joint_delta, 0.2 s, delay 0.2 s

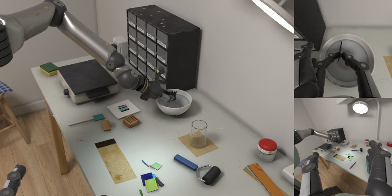R joints 28 45 1 118 -67 33 165, 475 -115 383, 9 99 -7, 98 -10 -19, 126, tips 0 -75 145, 23 74 147, 0 74 147, -23 74 147. L joints 90 96 -123 105 -12 -47 -155, 482 688 74, 56 59 -58, 69 -72 -7, 0, tips 0 3 145, 23 -81 144, 0 -13 148, -23 -81 144. Torso joints 682. Camera 703 -391 768, -24 81 -54, 96 28 0

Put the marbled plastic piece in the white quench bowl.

L500500500500500500500520t500517499i500478485m500495499r500479486
